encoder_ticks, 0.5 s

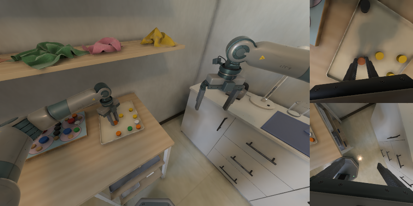R joints 106 53 -88 117 -75 98 -114, 515 -271 240, 0 0 -100, 0 -100 0, 128. L joints 64 46 -66 103 -106 99 -65, 596 284 20, 0 0 -100, 89 -46 -1, 30. Torso joints 631. Base. Camera 140 1 585, 76 1 -65, 1 -100 0
3251,2648,1043,3379,1194,3165,746,128,2781,2573,1297,3221,842,3169,1305,30,631,0,0,2048

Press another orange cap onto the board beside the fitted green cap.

3251,2647,1043,3380,1194,3165,746,128,2809,2617,1315,3256,884,3198,1252,0,631,0,0,2048
